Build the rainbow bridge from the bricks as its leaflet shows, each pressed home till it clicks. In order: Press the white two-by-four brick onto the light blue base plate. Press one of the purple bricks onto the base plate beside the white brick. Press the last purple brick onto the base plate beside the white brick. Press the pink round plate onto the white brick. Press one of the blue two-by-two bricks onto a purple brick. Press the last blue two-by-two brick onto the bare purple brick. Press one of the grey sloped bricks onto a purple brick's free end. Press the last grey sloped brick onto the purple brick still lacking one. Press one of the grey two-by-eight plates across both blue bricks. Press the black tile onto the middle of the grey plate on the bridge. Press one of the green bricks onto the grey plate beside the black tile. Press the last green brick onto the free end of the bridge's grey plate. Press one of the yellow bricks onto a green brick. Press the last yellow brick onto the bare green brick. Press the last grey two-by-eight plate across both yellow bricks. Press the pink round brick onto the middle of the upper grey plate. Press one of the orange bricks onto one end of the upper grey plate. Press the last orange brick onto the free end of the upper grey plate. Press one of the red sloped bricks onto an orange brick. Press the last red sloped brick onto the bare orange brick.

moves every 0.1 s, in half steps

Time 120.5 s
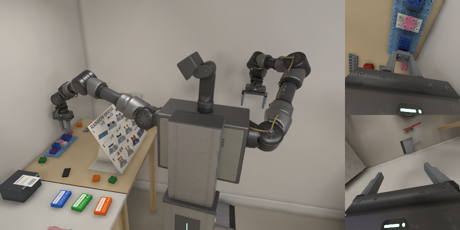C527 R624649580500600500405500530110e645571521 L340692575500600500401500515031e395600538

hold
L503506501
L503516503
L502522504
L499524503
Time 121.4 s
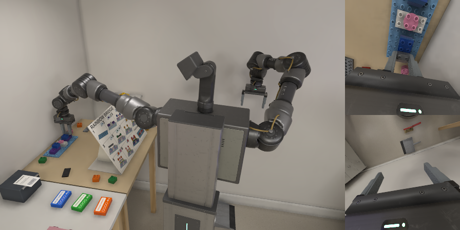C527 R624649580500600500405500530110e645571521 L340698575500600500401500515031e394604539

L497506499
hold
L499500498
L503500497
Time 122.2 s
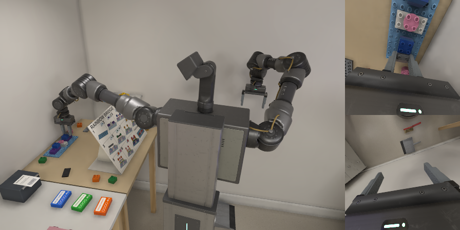C527 R624649580500600500405500530110e645571521 L340699575500600500401500515031e394605538

hold
L499504498
L499510498
L501516497
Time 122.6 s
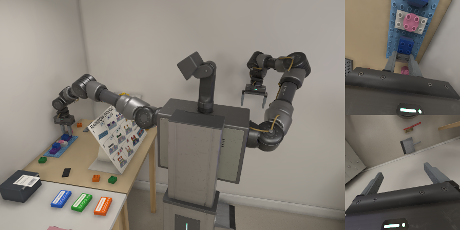C527 R624649580500600500405500530110e645571521 L340699575500600500401500515031e394605539

L501522497
L499526498
L499522498
hold
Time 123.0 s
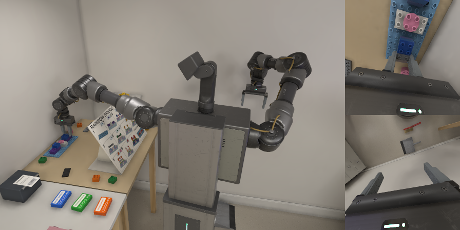C527 R625649580500600500405500530110e645571521 L340700575500600500401500515031e393606539

L501514497
L501508497
L501504497
L501502497
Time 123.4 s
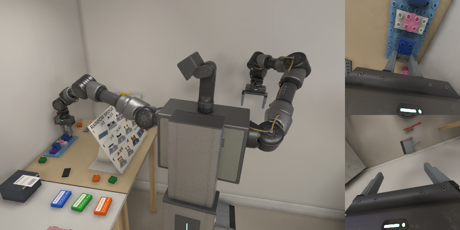C527 R624649580500600500405500530110e645571521 L340700575500600500401500515031e393606538

hold
hold
L499502498500500500517
hold
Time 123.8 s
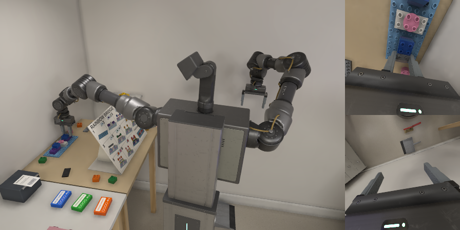C527 R624649580500600500405500530110e645571521 L340700575500600500401500515040e393605538

hold
hold
L502486499
L502466499
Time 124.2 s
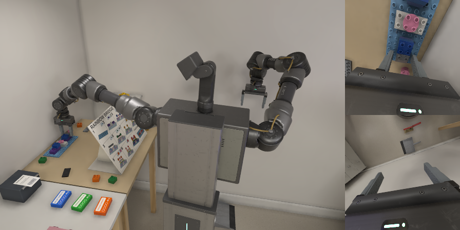C527 R624649580500600500405500530110e645571521 L340699575500600500401500515048e393605538

L510450504501508497500e511458500
L524446512502524495500
L549454523504542490500
L570472534505552487500
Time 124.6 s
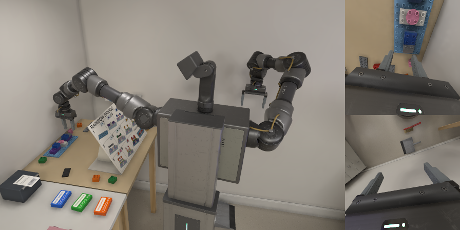C527 R624649580500600500405500530110e645571521 L346690578505600502406504534048e396596538

L585488543505558487500
L590498545505558487500
L593502546505558487500
L594504544505558485500
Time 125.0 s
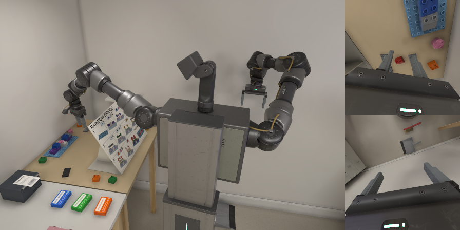C527 R624649580500600500405500530110e645571521 L364689587514599502427509568048e400590541

L592504544507560486500
L592504544507560486500
L590502545507558486500
L591504542505558485500
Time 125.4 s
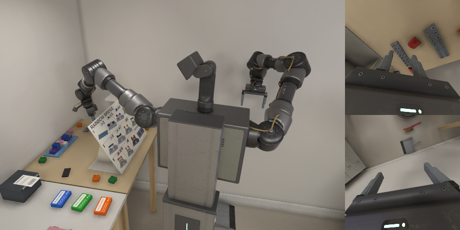C527 R624649580500600500405500530110e645571521 L382690595523597498461511591048e405588548

L591504542505558485500
L588504541507558486500
L589504543507558486500
L589504543507558486500
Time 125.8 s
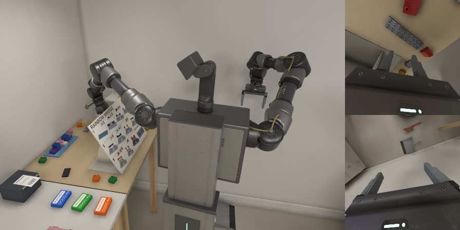C527 R624649580500600500405500530110e645571521 L400691604530595491501509600048e412589556

L588506541505558487500
L588508541505558487500
L583512537505554487500
L570516534505546487500
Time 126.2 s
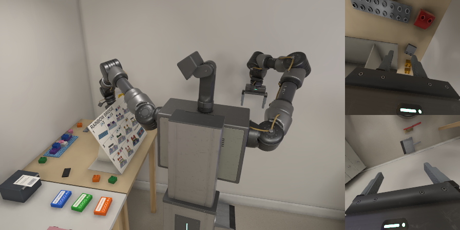C527 R624649580500600500405500530110e645571521 L416693612533593482539504592048e422591566

L554520525504538490500
L535524516503530492500
L518518508502518495500
L507510501
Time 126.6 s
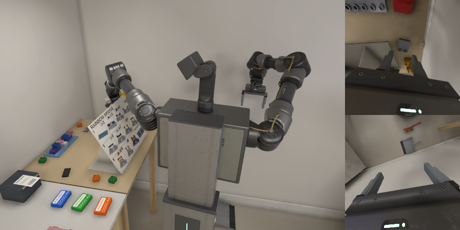C527 R624649580500600500405500530110e645571521 L423697615534591477555500583048e426596572

L502502499502502499500
hold
hold
L499510498
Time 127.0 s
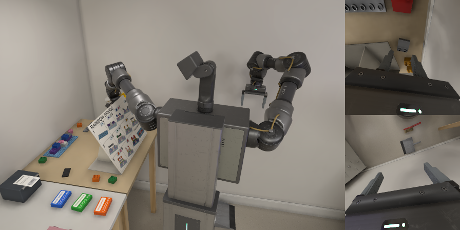C527 R624649580500600500405500530110e645571521 L423697615534591478556500583048e426596572

L497520497500498500500
L497530497
L497534499
L500532500
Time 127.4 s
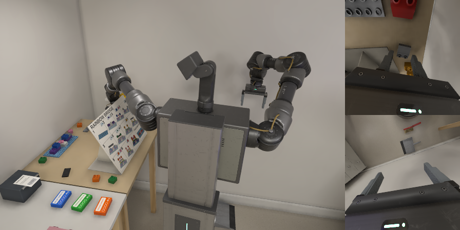C527 R624649580500600500405500530110e645571521 L422703614534591478555500584048e426600573

L503522501
L502512499
hold
hold
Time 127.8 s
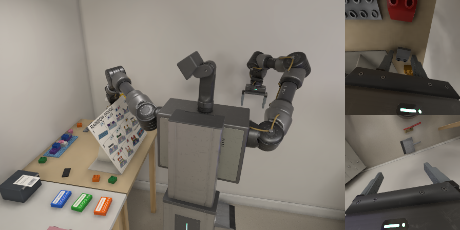C527 R624649580500600500405500530110e645571521 L423706614534591478555500584048e425602574

hold
hold
L500500500500500500460
L500500500500500500460
L500500500500500500460
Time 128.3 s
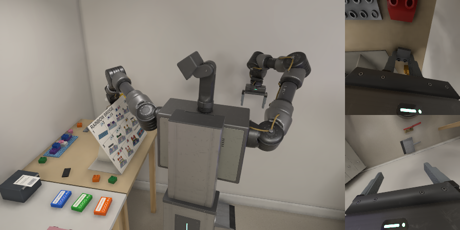C527 R624649580500600500405500530110e645571521 L423706614534591478555500584031e425602574

L500500500500500500469
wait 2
L500488500
L500466500
L490448491500490500500
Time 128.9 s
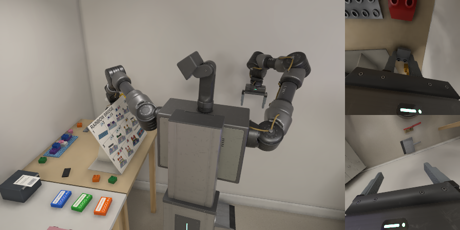C527 R624649580500600500405500530110e645571521 L423703614534591478555500584031e425600573

L472440475500474500500e475446461
L450448452500456500500
L428462435500446500500
L414478423499442498500
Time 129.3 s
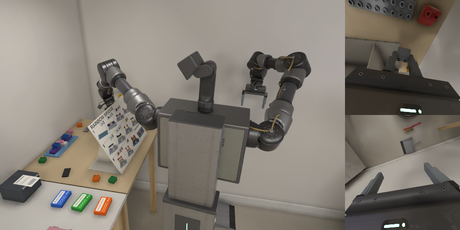C527 R624649580500600500405500530110e645571521 L414693607538592488532499595031e417590562

L410488418497442499500
L410492418497442499500
L411492420498442501500
L409492421500442500500
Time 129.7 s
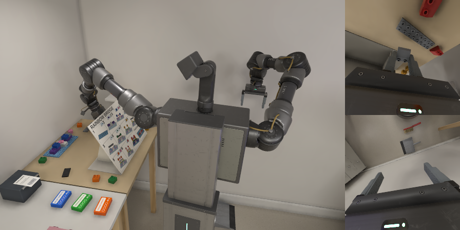C527 R624649580500600500405500530110e645571521 L396691591541591504492500600031e402586541

L408490419500442500500e458490405
L407492417500442500500
L405492418498440501500
L406492420498440501500
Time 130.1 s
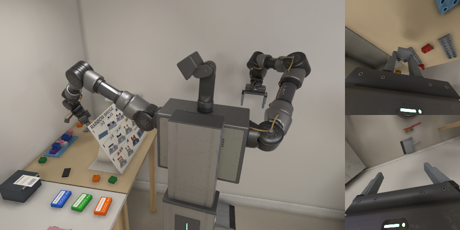C527 R624649580500600500405500530110e645571521 L378690575536591519453500588031e395585522

L404490419500440500500
L403490417501442502500
L405492416500442500500
L403492417498442501500
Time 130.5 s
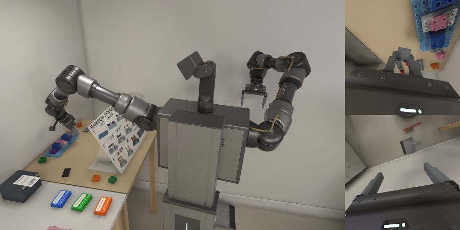C527 R624649580500600500405500530110e645571521 L359688558526591532422500562031e391586505

L403494417498442501500
L409498421498444501500
L422504431500450500500
L436512444501460502500
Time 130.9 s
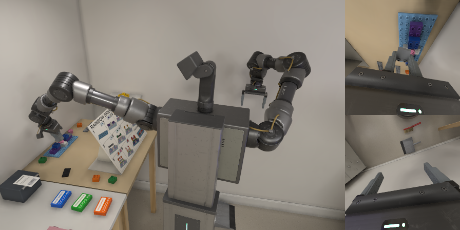C527 R624649580500600500405500530110e645571521 L341687543512591539404500529031e389590492

L456520462501470502500
L476520479498480501500
L491512493
hold
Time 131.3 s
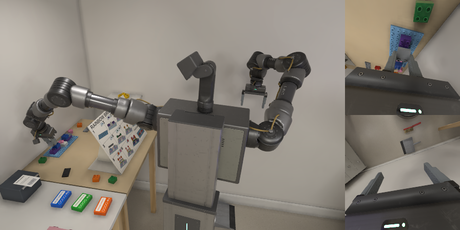C527 R624649580500600500405500530110e645571521 L335691538506591540401500514031e388594489

L500500500
hold
hold
L501506497
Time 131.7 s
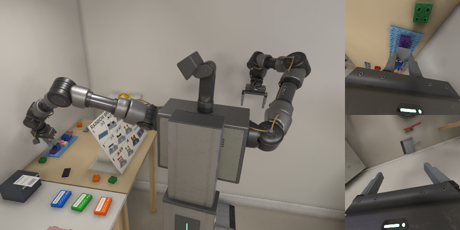C527 R624649580500600500405500530110e645571521 L335691538506591540401500514031e388594489

L501514497
L499522498
L500524500
L500522500
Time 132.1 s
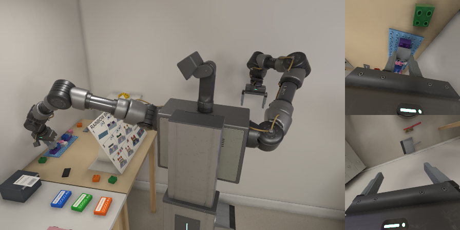C527 R624649580500600500405500530110e645571521 L335695537506591540401500515031e387596489

L500520500
L500516500
L500512500
L500506500
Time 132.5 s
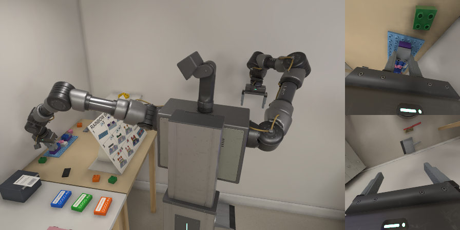C527 R624649580500600500405500530110e645571521 L335698538506591540401500515031e386599489

L503502501
L501500502
L499500503
L496500502
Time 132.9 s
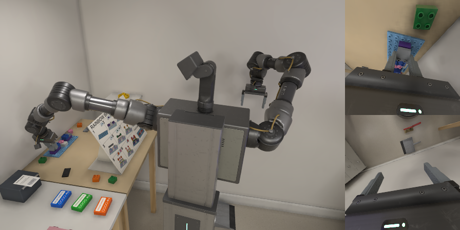C527 R624649580500600500405500530110e645571521 L335698538506591540401500515031e386599490

L497500499
L500500496
hold
L502502499
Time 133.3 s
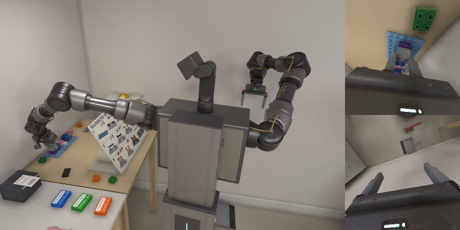C527 R624649580500600500405500530110e645571521 L334698538506591540401500514031e386599489

hold
L501508502e499502509
L502514504
L502520504
L502524506
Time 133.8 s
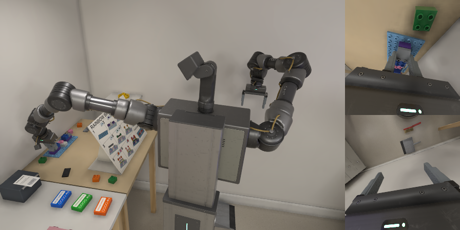C527 R625649580500600500405500530110e645571521 L334699538505591540401499514031e385600490

hold
hold
L502512504
L501506502
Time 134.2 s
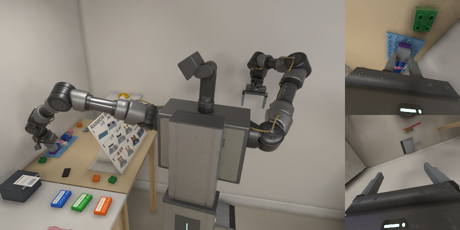C527 R625649580500600500405500530110e645571521 L334699538505591540401499514031e385600490

L501504502
L501502502
hold
hold
L501502502500500500516
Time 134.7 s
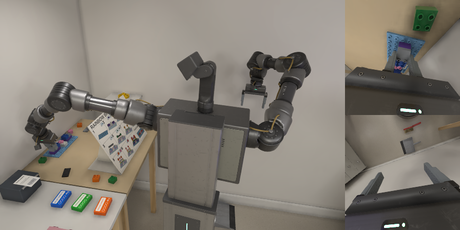C527 R624649580500600500405500530110e645571521 L334699538505591540401500514031e386599490

hold
hold
hold
L501486497
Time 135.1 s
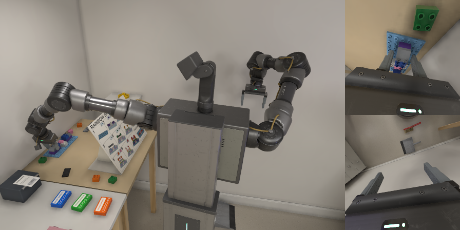C527 R624649580500600500405500530110e645571521 L335700538506591540401500514047e386599490

L501468497
L509450507498502501500
L523444525494504500500
L543454547490506502500
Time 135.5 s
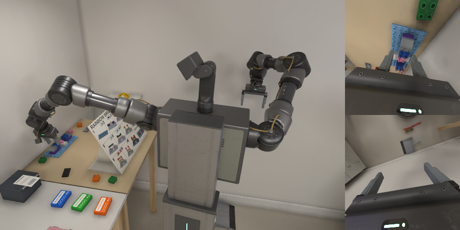C527 R624648580500600500405500530110e645571521 L337690541506592538401500516047e388593491

L561474570486506503500
L576492583484508504500
L580502588484508504500
L580506588484508504500
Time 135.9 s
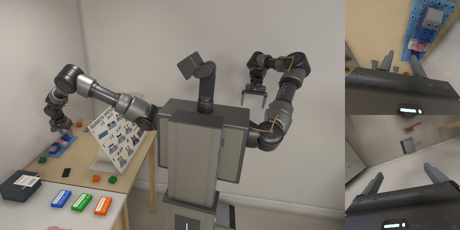C527 R624649580500600500405500530110e645571521 L352689557504596528402498521047e392583503

L577508587486508502500e517484577
L577508587486508502500
L577506587486506503500
L580506588484506504500
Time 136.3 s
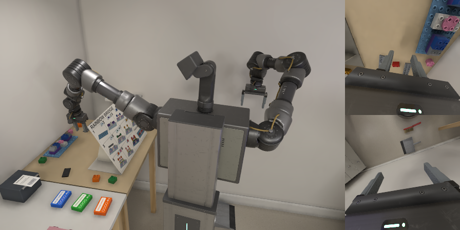C527 R624649580500600500405500530110e645571521 L367690574503598518403498525047e395581518

L579506586484508504500
L580506588486508503500e531510591
L578508589486508503500e537512595
L574510584486508503500e542514595
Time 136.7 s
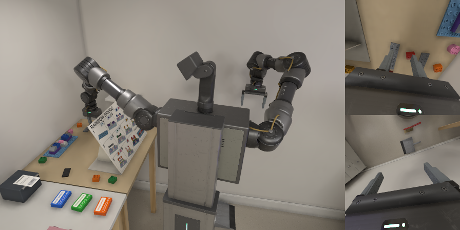C527 R624649580500600500405500530110e645571521 L382692591501600507405499531047e401583535

L565516573488506503500e540518585
L551522555490506502500
L532526536494504500500
L517522519
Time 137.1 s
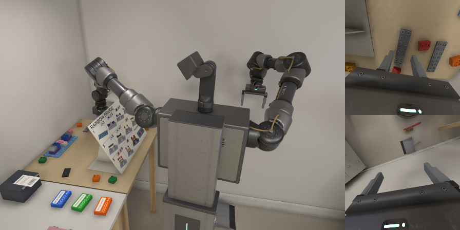C527 R624649580500600500405500530110e645571521 L391696601500600500406500534047e408587550

L508512508
L503502501500500500500
hold
hold
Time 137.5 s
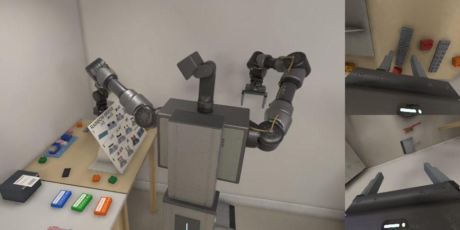C527 R624649580500600500405500530110e645571521 L391697601500600500406500534047e409588552

L500500500
hold
L499510498
L499524498
L499538498
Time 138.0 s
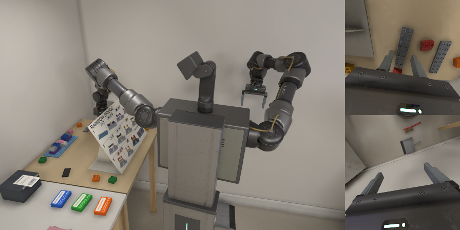C527 R624649580500600500405500530110e645571521 L391699601500600500406500534047e408589552

L499542498
L499536498
L501526497
L502514499
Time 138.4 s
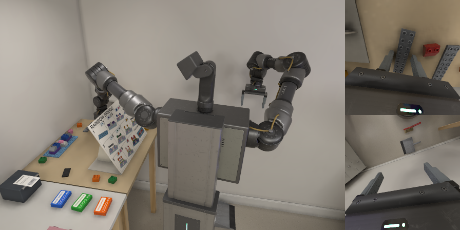C527 R624649580500600500405500530110e645571521 L391707601500600500406500534047e407594554

L500506500
hold
hold
hold
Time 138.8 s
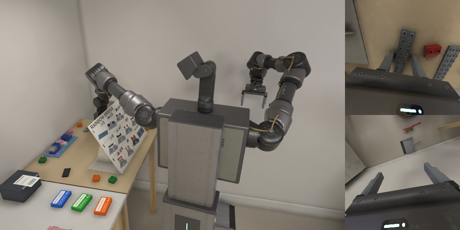C527 R624649580500600500405500530110e645571521 L391707601500600500406500534047e407595554

L502498499500498500460
L502498499500498500460
L500498500500500500460
L500500500500500500469
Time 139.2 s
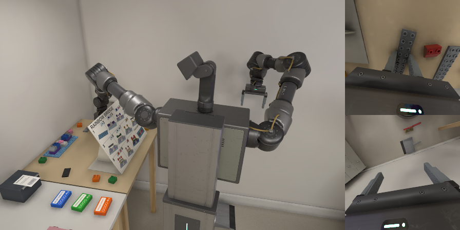C527 R624649580500600500405500530110e645571521 L391707601500600500406500533031e407595554

L500496500
L500478500500500500500
L497456497
L480440482500498500500
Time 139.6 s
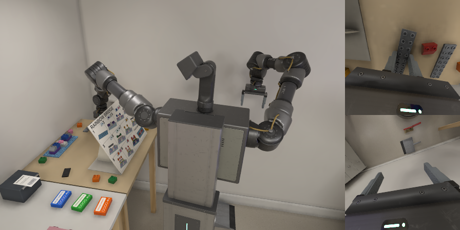C527 R624649580500600500405500530110e645571521 L391702601500600501406500533031e407592552

L458440461500494500500e491458458
L430452440500492500500
L410466425500490500500
L401478418498490501500
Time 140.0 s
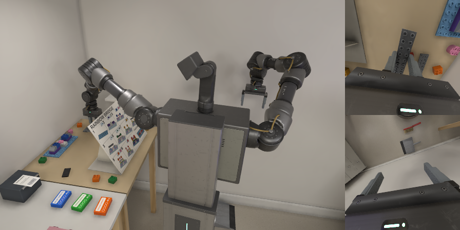C527 R624649580500600500405500530110e645571521 L376693588500600501404500528031e403586542

L400484416498490501500
L400486416498490501500
L401486418500490500500e479502459
L400488416500490500500
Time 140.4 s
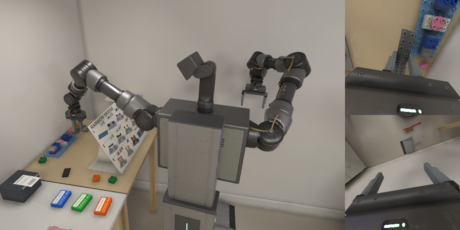C527 R624649580500600500405500530110e645571521 L357690572500600500402500521031e398586532

L401490418500490500500
L413496426498492501500
L426502437498494501500
L447512455499494503500
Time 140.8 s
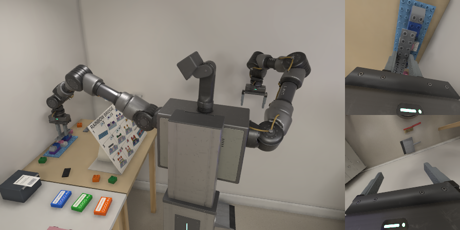C527 R624649580500600500405500530110e645571521 L340690558501600500401501516031e394590526

L467520473
L483516485
hold
hold
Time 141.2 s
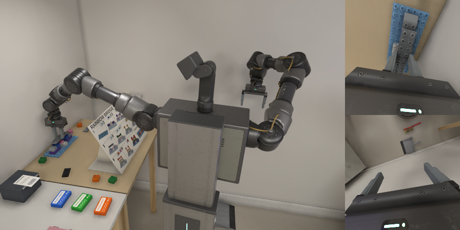C527 R624649580500600500405500530110e645571521 L337693555500600500401500515031e392593525

hold
hold
L501506502
L499512503
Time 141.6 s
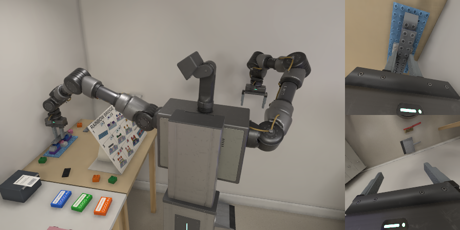C527 R624649580500600500405500530110e645571521 L337693556500600500401500515031e392594525

L498514501
L498510501
L499506498
L501504497
